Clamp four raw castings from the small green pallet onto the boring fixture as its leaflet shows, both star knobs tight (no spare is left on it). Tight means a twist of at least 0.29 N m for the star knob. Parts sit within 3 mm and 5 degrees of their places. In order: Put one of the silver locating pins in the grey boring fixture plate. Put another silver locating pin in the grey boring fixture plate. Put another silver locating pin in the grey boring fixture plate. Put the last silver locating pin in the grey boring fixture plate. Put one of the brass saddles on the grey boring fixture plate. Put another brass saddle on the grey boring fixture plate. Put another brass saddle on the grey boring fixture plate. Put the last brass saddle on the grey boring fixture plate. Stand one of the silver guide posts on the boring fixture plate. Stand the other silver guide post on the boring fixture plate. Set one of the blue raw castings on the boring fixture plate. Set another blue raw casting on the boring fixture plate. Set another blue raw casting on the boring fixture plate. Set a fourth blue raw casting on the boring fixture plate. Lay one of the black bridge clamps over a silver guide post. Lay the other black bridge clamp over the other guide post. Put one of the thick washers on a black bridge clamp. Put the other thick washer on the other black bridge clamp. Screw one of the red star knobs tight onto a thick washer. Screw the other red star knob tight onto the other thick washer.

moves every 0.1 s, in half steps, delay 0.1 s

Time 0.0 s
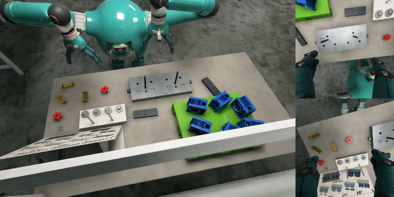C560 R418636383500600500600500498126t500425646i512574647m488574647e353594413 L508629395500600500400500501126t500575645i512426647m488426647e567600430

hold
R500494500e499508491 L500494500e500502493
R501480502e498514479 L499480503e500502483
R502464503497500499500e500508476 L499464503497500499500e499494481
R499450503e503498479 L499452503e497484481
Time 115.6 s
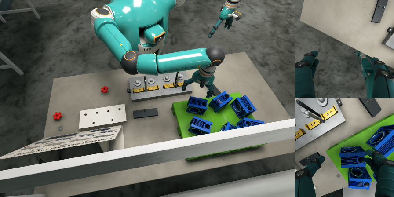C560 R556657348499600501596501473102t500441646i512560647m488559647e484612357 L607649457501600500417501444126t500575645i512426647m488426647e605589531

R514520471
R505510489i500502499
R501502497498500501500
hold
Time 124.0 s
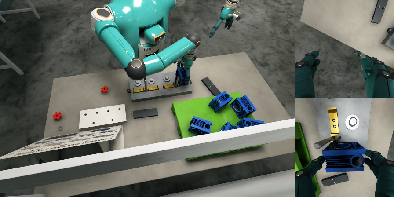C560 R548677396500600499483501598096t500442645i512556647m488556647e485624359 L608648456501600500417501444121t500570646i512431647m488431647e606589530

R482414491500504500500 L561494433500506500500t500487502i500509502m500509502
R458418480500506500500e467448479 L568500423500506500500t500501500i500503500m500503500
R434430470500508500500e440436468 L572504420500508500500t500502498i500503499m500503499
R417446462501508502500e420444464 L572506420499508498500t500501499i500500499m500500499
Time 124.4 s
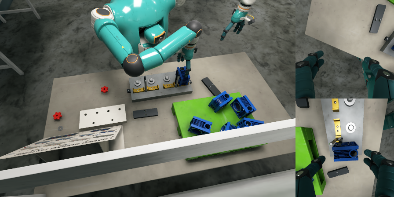C560 R544660394500600499485501599096t500442645i512556647m488556647e482614356 L620647442500600500415500448100t500558647i512441648m488441648e613593516

R409462458501506502500 L569508420499508498500t500481501i500513501m500513501
R404474458501506502500t500501500 L570510421501508497500t500496500i500503500m500503500
R403482457501508502500 L572512420501508497500t500505499i500497499m500497499
R402488455499508503500 L572512420499508498500e500514403
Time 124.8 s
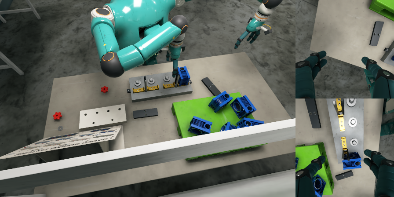C560 R524651385500600499491501600096t500443645i512556647m488556647e462607348 L635648425500600500412500453086t500551647i512447648m488447648e618599497

R402492455499508503500 L570514421499508498500t500506499
R407496459501506502500 L565516428498508497500
R414498462501506502500 L560520435498506497500
R415498461500506500500 L552520445501506497500
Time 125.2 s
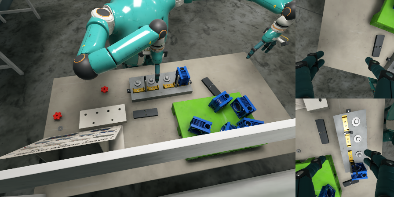C560 R503649376500600499496501600095t500443645i512556647m488556647e438606346 L650651409499600500409499458103t500561646i512441646m488441646e617602475

R409500458500508500500 L540526456501506497500
R403502457501508502500e380480540 L524522472
R400502456499506503500e380474552
R402500458498506501500e387468564 L504500499
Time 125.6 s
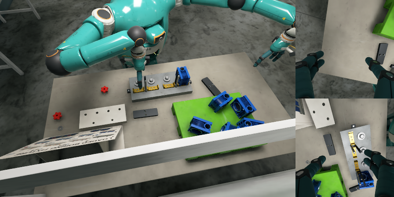C560 R484649367500600500502500600095t500443645i512556647m488556647e413603351 L659656400499600500408499462103t500561646i512440646m488440646e611606456

R402502458500508500500e396466575
R402500455500508500500
R404500454501508502500
R417498462501506502500
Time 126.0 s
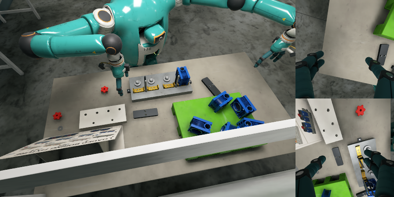C560 R462649357500600500507500600095t500443645i512556647m488556647e389595367 L659656400500600500408500462103t500561646i512440646m488440646e611606456

R434500470498504501500
R459502482498504501500
R483500492
hold
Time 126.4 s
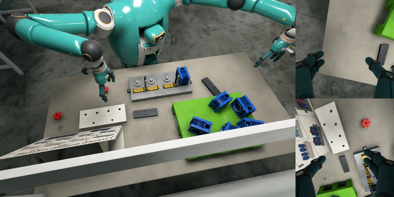C560 R448649351500600500511500599095t500443645i512556647m488556647e380588380 L659656400500600500408500462103t500561646i512440646m488440646e611606456

hold
hold
B500501496
B501505487
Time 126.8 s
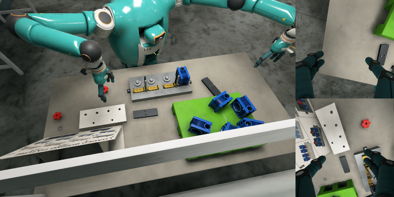C560 R448649351499600500511500599095t500443645i512556647m488556647e380588380 L659656399500600500408500462103t500561646i512440646m488440646e611606456

B502510474
B503515460
B504520449
B505523440
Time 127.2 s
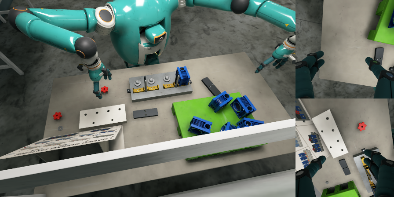C560 R442649356499600500520500598095t500443645i512556647m488556647e378588389 L657656385500600500405500470103t500561646i512440646m488440646e614606449

B506526433
B507527427
B507528424
B507528425
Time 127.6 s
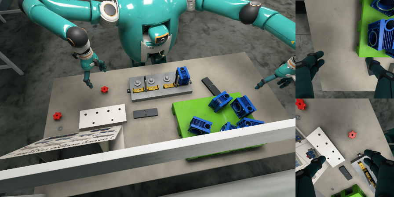C560 R431649371499600500540500592095t500443645i512556647m488556647e375588416 L647656355500600500400500491103t500561646i512440646m488440646e618606427

L500500500 B507528428
B506526432
B505523439
B505519448
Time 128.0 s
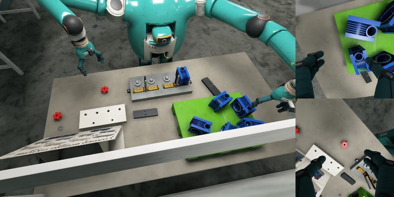C560 R423649389499600500559500581095t500443645i512556647m488556647e378587445 L631656327500600500401500512103t500561646i512440646m488440646e618606402

B504515460
B502510472
B501506485
hold
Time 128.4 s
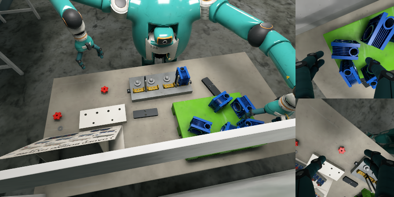C560 R421649398499600500567500574095t500443645i512556647m488556647e383588461 L621656313500600500403500523103t500561646i512440646m488440646e615606388

hold
hold
hold
hold
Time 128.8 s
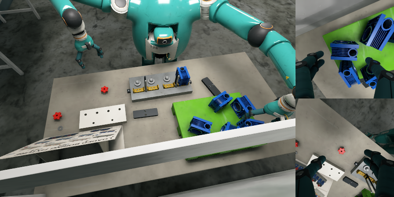C560 R420649398499600500568500574095t500443645i512556647m488556647e383588462 L620656313500600500403500523103t500561646i512440646m488440646e615606387

L501518497
L499536496
L498550497
L501550497t500494500i500505500m500505500
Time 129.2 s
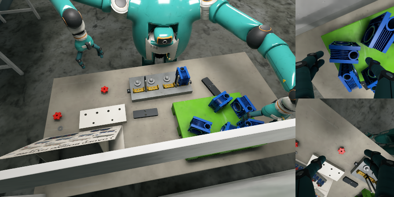C560 R420649398499600500568500574095t500443645i512556647m488556647e383588462 L620661312500600500403500523103t500561646i512440646m488440646e615608387

L502546499
L500536500i500506500m500506500
L498520501t500498500i500506500m500506500
L500506500i500506500m500506500
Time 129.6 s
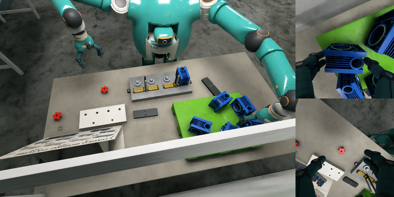C560 R421649398499600500568500574095t500443645i512556647m488556647e383588462 L620670312500600500403500523092t500556646i512446646m488446646e615613387

Lt500498500i500506500m500506500
Lt500497500i500506500m500506500
Lt500496500i500506500m500500501
Lt500498500i500501500m500498500
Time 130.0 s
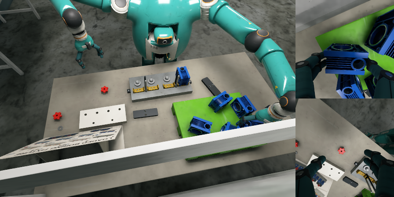C560 R420649398499600500568500574095t500443645i512556647m488556647e383588462 L620671312500600500403500523085t500554645i512452646m488451646e616613387

Lt500487500i500510500m500511500
Lt500472498i500522499m500523498
Lt500461494i500531496m500531496
hold
Lt500460492i500532495m500531495
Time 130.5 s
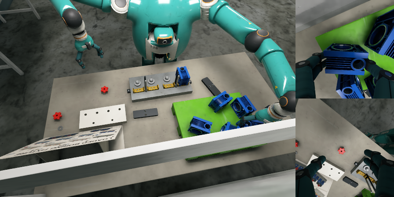C560 R420649398499600500568500574095t500443645i512556647m488556647e383588462 L620671312500600500403500523080t500551646i512454646m488453647e616613387

hold
L500496500m500532495
L500476500
L498450501
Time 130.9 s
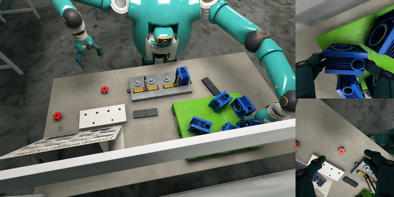C560 R421649398499600500568500574095t500443645i512556647m488556647e383588462 L620670312500600500403500523080t500550645i512453647m488453647e615613387

L495420503
L490400509
L482392517500506500500
L474396525501512502500
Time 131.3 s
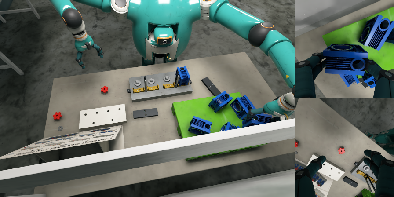C560 R421649398499600500568500574095t500443645i512556647m488556647e383588462 L619652314500600500403500524080t500550645i512453647m488453647e616605387

L461404536501520502500
L448414545500526500500
L434430556500528500500
L427448564500526500500
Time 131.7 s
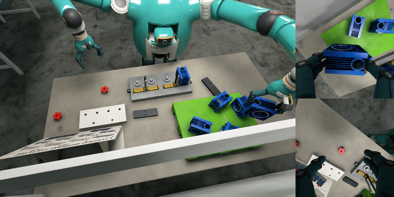C560 R421649398499600500568500574095t500443645i512556647m488556647e383588462 L609632322500600499408500539080t500550645i512453647m488453647e620595392

L422468570501526502500
L418482572503528501500e522478526
L417494573503528501500e516480520
L415500574501528502500e512488514
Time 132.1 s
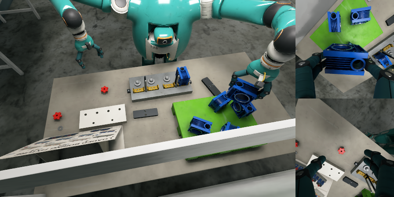C560 R421649398499600500568500574095t500443645i512556647m488556647e383588462 L592626337501600499418501557080t500550645i512453647m488453647e626591398

L415502574501526502500e504494507
L415502574501526502500e494492499
L415502574501528502500
L415504574503528501500
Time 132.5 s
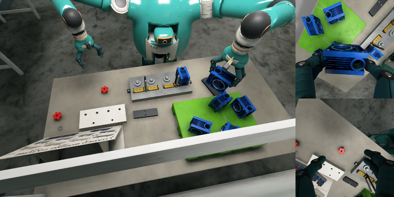C560 R421649398499600500568500574095t500443645i512556647m488556647e383588462 L574627352501600499431502573079t500550645i512453647m488453647e628588400

L414500573503528501500
L414500573501528502500
L417506573501526502500
L418512575501526502500e458490477
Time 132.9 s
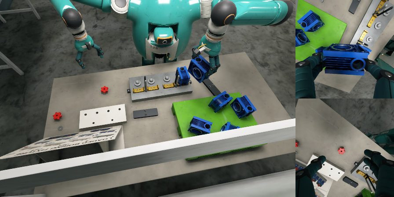C560 R420649398499600500568500574095t500443645i512556647m488556647e383588462 L555627368501600499448501585079t500550645i512453647m488453647e622587396

L420526571501528502500e453494474
L425540568501528502500
L434560559503528501500
L443572551501526502500
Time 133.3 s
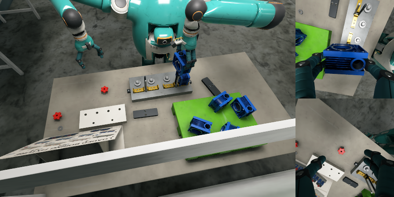C560 R420649398499600501568500574095t500443645i512556647m488556647e383588462 L538635383501600499467501594079t500550645i512453647m488453647e612587390

L455590540501522502500
L465598531500518500500
L476602521500512500500e472552480
L485600513e483552485
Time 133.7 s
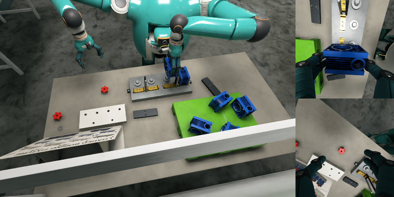C560 R421649398499600500568500574095t500443645i512556647m488556647e383588462 L528655391501600499482501598079t500550645i512453647m488453647e602596383

L493584507e492548491
L498566504e497542492
L498532501e501520497
L501510502e502506499
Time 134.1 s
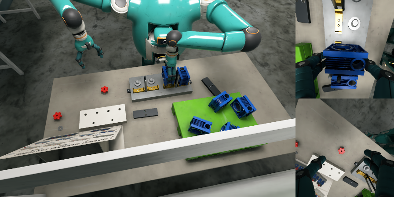C560 R420649398499600500568500574095t500443645i512556647m488556647e383588462 L526672392501600499483501599079t500550645i512453647m488453647e599606381

hold
hold
L504504499
L510510501
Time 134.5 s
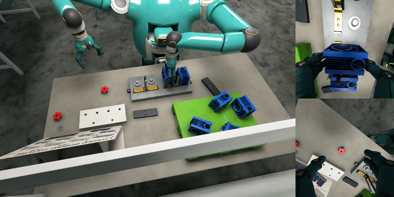C560 R420649398499600500568500574095t500443645i512556647m488556647e383588462 L527672392501600499483501598079t500550645i512453647m488453647e599607381

L508510502
L503506501
L499508498
L499512498
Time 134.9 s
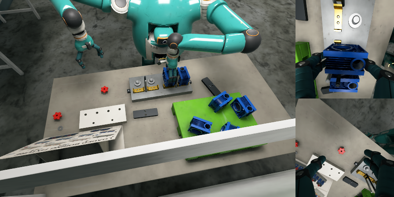C560 R421649398499600500568500574095t500443645i512556647m488556647e383588462 L528675392501600499483501598079t500550645i512453647m488453647e601608381

L500518500
L501520502
L500514500
L500504500
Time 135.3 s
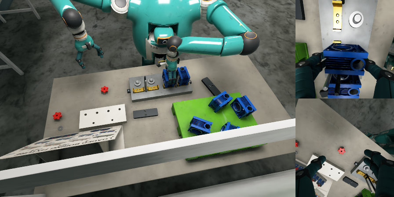C560 R421649398499600500568500574095t500443645i512556647m488556647e383588462 L528679392501600499483501598079t500550645i512453646m488453647e601611381

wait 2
Lt500480499i500517499m500517499
Lt500500501i500500501m500500501
Lt500501500i500499500m500499500
Lt500502500i500497500m500497500
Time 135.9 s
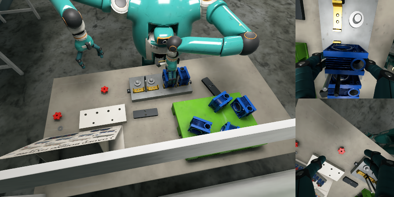C560 R420649398499600500568500574095t500443645i512556647m488556647e383588462 L528679392501600499483501598082t500551645i512453647m488453647e601611381

Lt500502500i500497500m500497500
Lt500506500i500492500m500492500
Li500494500m500494500
Lt500503500
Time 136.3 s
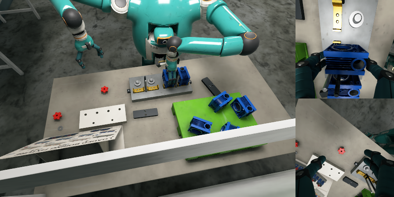C560 R420649398499600500568500574095t500443645i512556647m488556647e383588462 L528679392501600499483501598090t500555645i512448647m488448647e601611381

L500496500t500499500
L500476500t500499500
L502450499500498500500t500502500i500496500m500496500
L503426493500490500500t500504500i500495500m500495500
